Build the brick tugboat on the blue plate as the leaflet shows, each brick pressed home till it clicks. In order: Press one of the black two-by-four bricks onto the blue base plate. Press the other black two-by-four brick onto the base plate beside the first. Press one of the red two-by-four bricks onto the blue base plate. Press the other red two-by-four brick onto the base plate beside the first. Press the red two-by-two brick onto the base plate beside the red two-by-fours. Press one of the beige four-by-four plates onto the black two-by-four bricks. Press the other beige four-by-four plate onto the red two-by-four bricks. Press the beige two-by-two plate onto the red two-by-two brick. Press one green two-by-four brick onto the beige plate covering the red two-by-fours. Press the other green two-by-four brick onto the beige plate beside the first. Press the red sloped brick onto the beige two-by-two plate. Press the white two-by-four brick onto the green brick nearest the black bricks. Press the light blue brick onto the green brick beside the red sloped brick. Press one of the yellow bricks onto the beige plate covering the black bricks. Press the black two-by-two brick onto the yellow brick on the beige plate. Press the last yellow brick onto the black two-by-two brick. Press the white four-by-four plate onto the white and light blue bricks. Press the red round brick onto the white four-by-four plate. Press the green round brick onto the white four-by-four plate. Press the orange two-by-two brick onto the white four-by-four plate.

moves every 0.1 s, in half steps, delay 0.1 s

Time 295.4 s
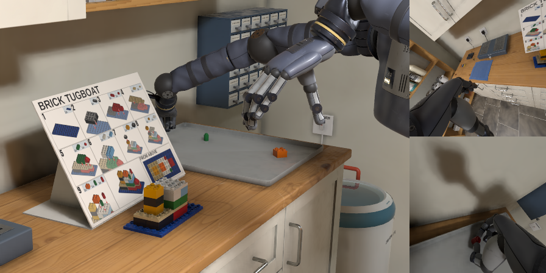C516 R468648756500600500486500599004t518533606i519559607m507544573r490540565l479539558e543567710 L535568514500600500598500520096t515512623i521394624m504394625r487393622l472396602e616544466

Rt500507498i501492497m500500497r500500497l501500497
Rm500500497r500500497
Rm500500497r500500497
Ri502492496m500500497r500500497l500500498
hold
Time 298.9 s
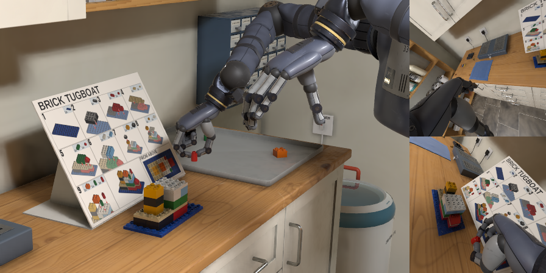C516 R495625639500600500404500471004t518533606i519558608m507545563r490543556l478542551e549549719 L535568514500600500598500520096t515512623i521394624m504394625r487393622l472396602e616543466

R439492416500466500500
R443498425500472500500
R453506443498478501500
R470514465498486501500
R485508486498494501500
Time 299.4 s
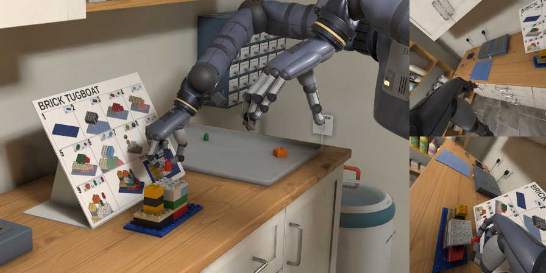C516 R480626619500600500416501446004t518533606i519558608m507545563r490543556l478542551e534546699 L535568514500600500598500520096t515512623i521394624m504394625r487393622l472396602e616544466

hold
hold
hold
hold
R503506500
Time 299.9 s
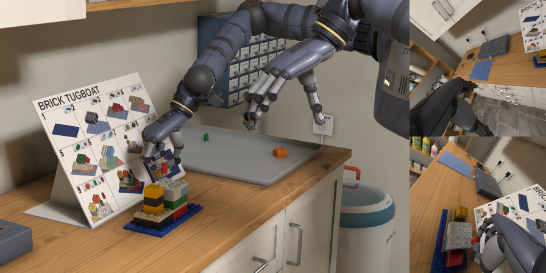C516 R480626619500600500416500446004t518533606i519558608m507545563r490543556l478542551e533547699 L535568514500600500598500520096t515512623i521394624m504394625r487393622l472396602e616544466

R505512504
R503514505
R501512502
hold
hold
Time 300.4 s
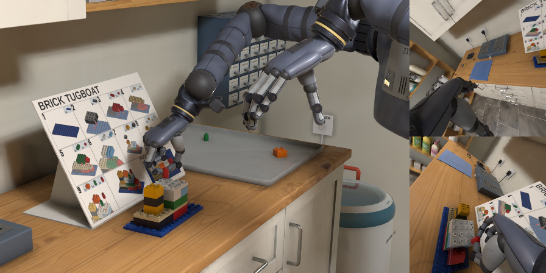C516 R480629620500600500416500446004t518533606i519558608m507545563r490543556l478542551e533548699 L535568514500600500598500520096t515512623i521394624m504394625r487393622l472396602e616544466

hold
R502508499505500504500t502511495i502488493
R502514499512500506500t502514493i502486491
R503518498515500507500
R503520500512500506500t502515493i499484490
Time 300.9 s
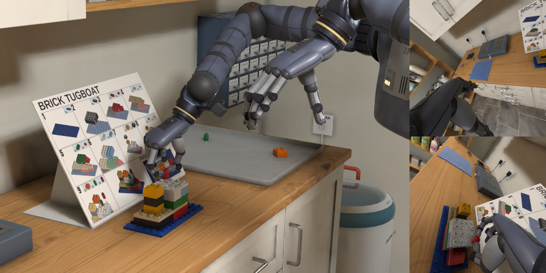C516 R480630619496600506416500446004t518533606i520558608m507545563r490543556l478542551e532549697 L535568514500600500598500520096t515512623i521394624m504394625r487393622l472396602e616544466

R501514502500500500500
R498516504490500492500
R499516506485500489500
R499514506486500488500
R500514503493500493500
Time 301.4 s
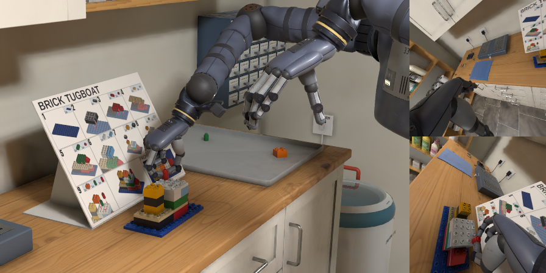C516 R480631619500600499416499446004t518533606i520558608m507545563r490543556l478542551e533550699 L535568514500600500598500520096t515512623i521394624m504394625r487393622l472396602e616544466

hold
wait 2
R501510502t501508497i500492496
R500508500504500499500t500501500i500499500
R500506500506500501500t500498500i500501500
R500500500506500501500t500496501i500503500
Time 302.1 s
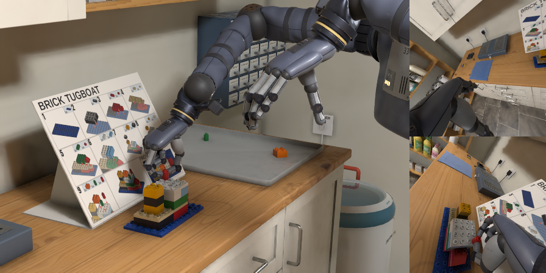C516 R480631619501600498416500445004t517533606i519558607m507545563r490543556l478542551e534550700 L535568514500600500598500520096t515512623i521394624m504394625r487393622l472396602e616544466

R500480500t500495501i500504500e500484500
R500462500501500502500t500494499i500508500m500499503r500499502l500499501e503474505
R502468499t500496500i499507500m500499507r500499504l501498505e503480505
R503488500m500498507l500499503
Ri498501500m500499507r500499506l501498506
